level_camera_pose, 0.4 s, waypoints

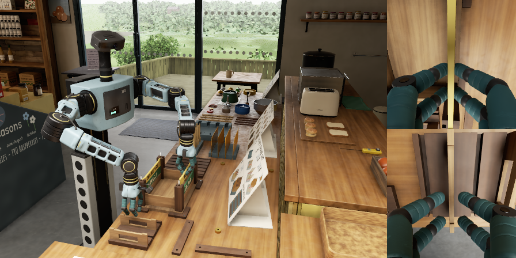R -247 802 1182, 0 100 0, -25 0 -97, 15, tips 19 -16 131, 19 16 131, -19 16 131, -19 -16 131. L -33 735 1415, -2 100 0, 97 2 -25, 1, tips 19 8 130, 19 -9 131, -19 -9 131, -19 8 131. Base. Camera 1676, 0 35 94, 100 0 0
R438701546500600500475500403015t500500500i500500500m500500500r500500500 L492684604498600500597502475001t500500500i500500500m500500500r500500500 B500500500

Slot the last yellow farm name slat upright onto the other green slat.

L492690604498600500597502475000t500481490i500533478m500533477r500468477
